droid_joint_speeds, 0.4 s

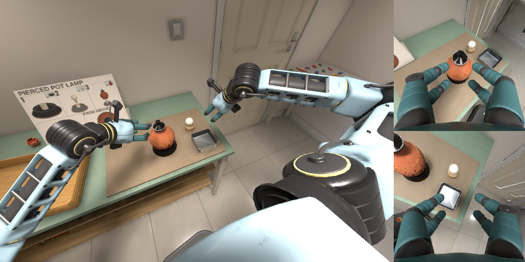R joints 47 96 -44 134 -109 68 -64, 449 -352 251, 52 -6 -85, 25 -94 22, 53, tips 19 -34 131, 19 35 131, -19 35 131, -19 -35 131. L joints 51 22 -53 108 -132 67 -74, 523 -67 249, 46 -63 -63, -78 -62 5, 40, tips 19 30 130, 19 -26 130, -19 -26 130, -19 26 130. Torso joints 710. Base. Camera 119 -45 628, 55 -37 -75, -55 -83 0

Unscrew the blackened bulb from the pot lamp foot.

[-0.13, -0.65, -0.13, -0.31, -0.83, 0.13, 0.53, 0.66, 0.000, 0.010, -0.001, 0.000, -0.019, -0.003, 0.000, -0.019, -0.003, 0.000, 0.019, -0.003, 0.01, -0.34, -0.21, -0.41, -0.51, -0.12, 0.26, 0.41, 0.000, 0.023, 0.003, 0.000, -0.034, 0.005, 0.000, -0.034, 0.005, 0.000, 0.034, 0.005, 0.000, 0.000, 0.000, 0.000]
